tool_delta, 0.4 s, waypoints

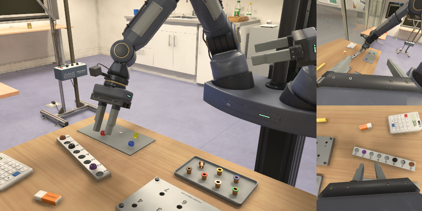R -158 356 704, -26 86 -44, -86 0 51, 31. L 231 129 636, -90 27 35, 35 -5 94, 110. Camera 447, 0 37 93, 100 0 0

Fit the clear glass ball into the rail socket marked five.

R365544442496495508500 L500500500500500500500
